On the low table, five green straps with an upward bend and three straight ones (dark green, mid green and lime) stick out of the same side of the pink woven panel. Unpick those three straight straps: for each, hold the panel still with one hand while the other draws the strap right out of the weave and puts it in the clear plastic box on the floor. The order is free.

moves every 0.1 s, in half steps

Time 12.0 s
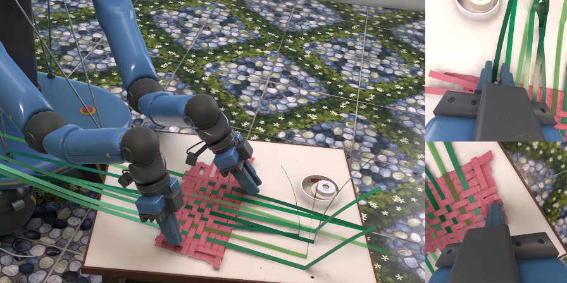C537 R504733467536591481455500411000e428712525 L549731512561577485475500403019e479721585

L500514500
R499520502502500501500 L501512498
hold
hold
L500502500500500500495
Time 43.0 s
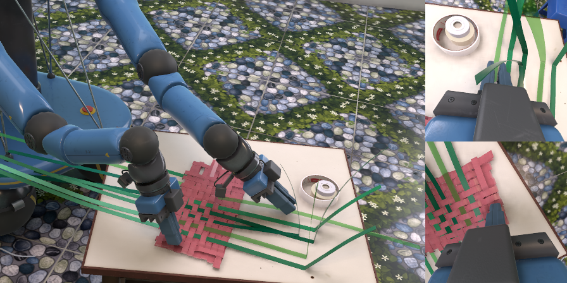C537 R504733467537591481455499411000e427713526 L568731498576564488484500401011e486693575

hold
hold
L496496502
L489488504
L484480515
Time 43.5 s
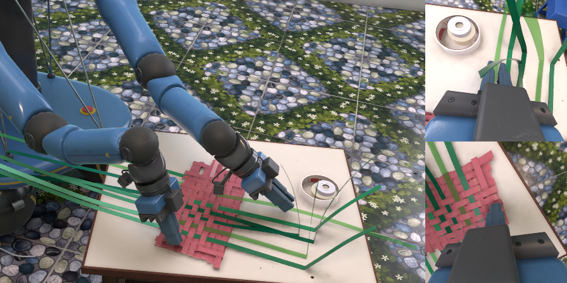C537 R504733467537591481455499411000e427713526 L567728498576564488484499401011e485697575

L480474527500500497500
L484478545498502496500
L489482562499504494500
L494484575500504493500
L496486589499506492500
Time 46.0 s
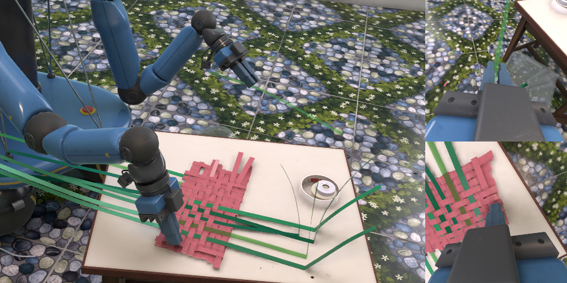C537 R504733467537591481455499411000e427713526 L554730627567552447438500422011e465760653

L486548572509528504500
L484554558510530503500
L484558545512532504500
L483560532513534502500
L482560521513534502500
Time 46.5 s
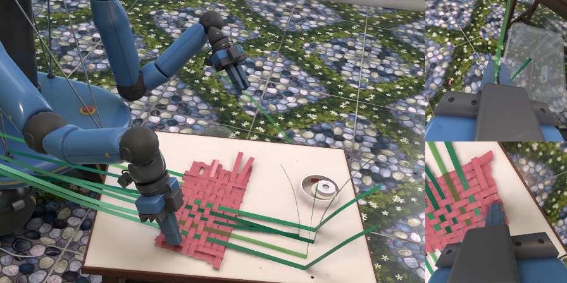C537 R504733467537591481455499411000e427713526 L550745641547560435417505445011e463761659

L483564510516532502500
L486566499518532503500
L486568489519530504500
L486568475521528506500
L490570460522528507500
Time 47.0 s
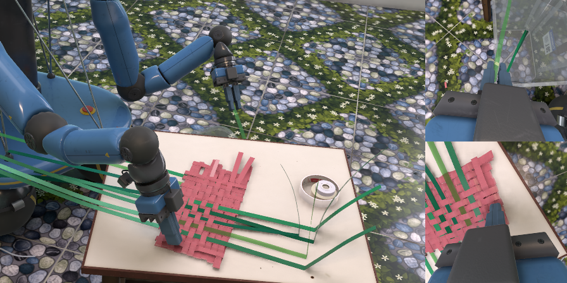C537 R504733467537591481455499411000e427713526 L546764638525572436404509473011e463761658

L489570447523526509500
L488568436523522509500
L486564428523518509500
L485560426524514511500
L485556434523512509500
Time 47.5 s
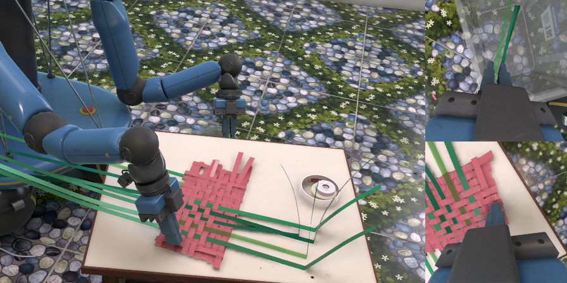C537 R504733467537591481455499411000e427713526 L542782619506587451400503493011e464761652

L486550442518510506500
L487546448514508505500
L487544453514506505500
L490536460512506504500
L493524472509504502500
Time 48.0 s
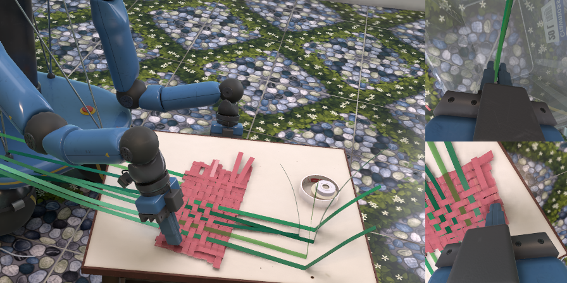C537 R504733467537591481455499411000e427713526 L538793606499593463400499500011e464760647

L496514485504502501500
L498508493
hold
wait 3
L500500500
L500498500
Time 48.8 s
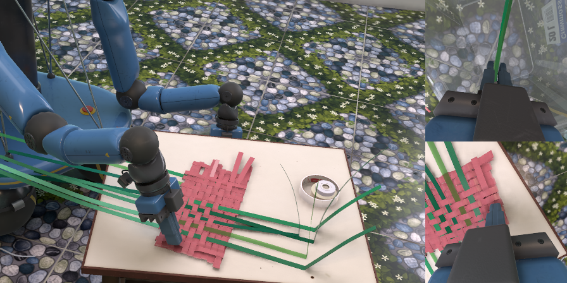C537 R504733467537591481455499411000e427713526 L538795605499593464400499500011e464760647

hold
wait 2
L500500500500500500517
hold
L500502500
hold
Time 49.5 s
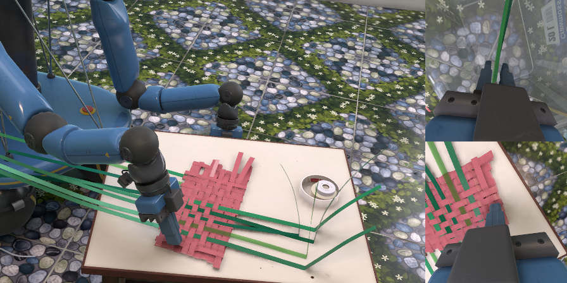C537 R504733467537591481455499411000e427713526 L538794605499593463400499500027e464760647

hold
hold
hold
hold
hold
R499514502 L505490514497498500500
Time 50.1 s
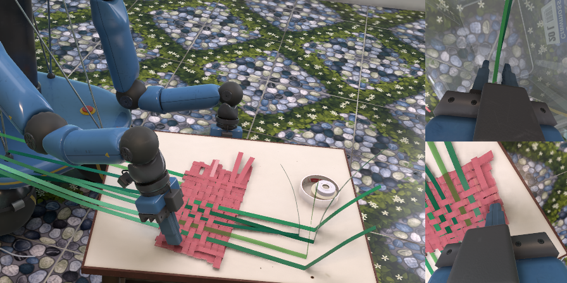C537 R504733467537591481455499411000e427713526 L538794605499593463400499500028e464760647

R499506502 L509476529494496498500
R499492502 L515458546486494495500
R502476501502500501540 L519444564482490494540
R503462500500500500540 L521436576479488492540
R500458500500500500540 L520436577477486491540
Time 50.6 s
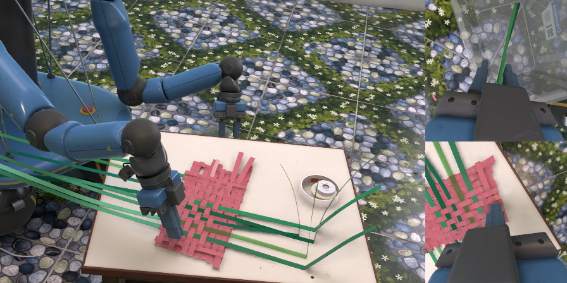C537 R505727468536592482455500411000e429710525 L543780622508586449400504491039e464761651

R498458499500500500540 L518436576476484489540
R498456499500500500540 L515434574476482489533
R500458500500500500540 L511434566477478491500
R500460500500500500540 L511432556477476491500
R500462500500500500540 L513432540479474494500
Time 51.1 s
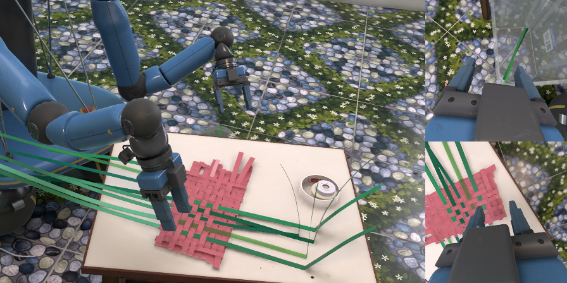C537 R504716467536592482455500411058e431703523 L546761640528571435405509470080e464760658

R500464500500500500529 L511436526482474497500
R500474500 L509452514487480498500
R501482498 L507468508491486498500
L503484502
R500498500 L502496501498498499500
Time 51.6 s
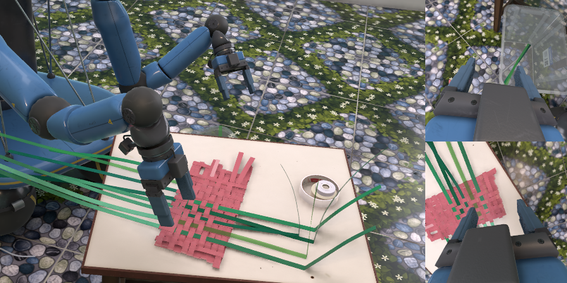C537 R505710467536592482455500411080e432699522 L548751643538564433411507456080e465760660

hold
hold
hold
hold
hold
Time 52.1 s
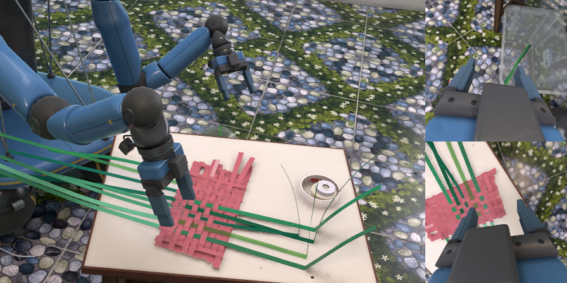C537 R505710467536592482455500411080e432699522 L548752643538564433411507456080e465760660

hold
hold
hold
hold
hold
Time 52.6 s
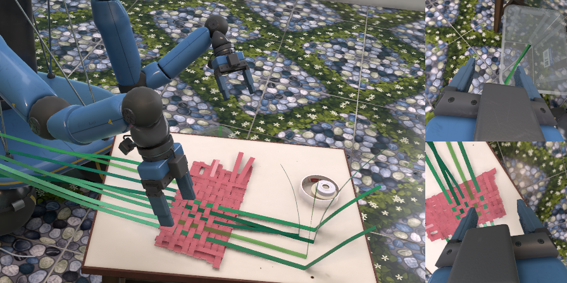C537 R505710467536592482455500411080e432699522 L548752643538564433411507456080e465760660

done
